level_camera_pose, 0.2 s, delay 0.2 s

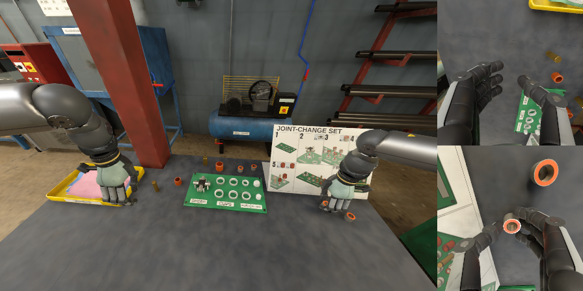R 439 548 330, 0 100 0, -10 0 -99, 22, tips 0 -18 144, 23 13 145, 0 22 147, -23 14 145. L -283 405 277, 0 100 0, 9 0 100, 23, tips 0 21 145, 23 -19 146, 0 -19 146, -23 -19 146. Base. Head 6 37. Camera 560, 0 61 79, 100 0 0
R610637332500600500490500401022t500500500i500500500m500500500r500500500 L429601319500600500509500600023t500500500i500500500m500500500r500500500 B500500500 E500500

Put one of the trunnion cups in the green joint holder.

R607629332500600500490500401008t500501500i500502501m500494499r500503502 Li500501500
